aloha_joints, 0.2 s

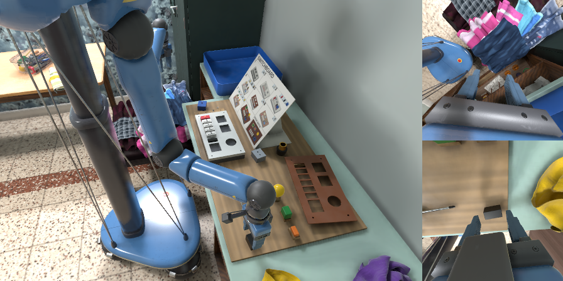R joints 48 5 97 0 -102 -53, 338 -502 863, 0 0 -100, 9 -100 0, 58. L joints 69 -3 116 0 -113 -119, 200 519 920, 0 0 -100, 77 63 0, 55. Torso joints 753. Base. Camera 111 -872 1681, 18 70 -69, 97 -24 0
[1.196, -0.050, 2.021, 0.000, -1.967, -2.079, 0.58, 0.840, 0.084, 1.691, 0.005, -1.774, -0.929, 0.61, 0.753, 0.000, 0.000, 0.000]

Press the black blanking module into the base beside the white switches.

[1.195, -0.050, 2.021, 0.000, -1.967, -2.079, 0.58, 0.839, 0.084, 1.685, 0.003, -1.765, -0.930, 0.61, 0.753, 0.000, 0.000, 0.000]
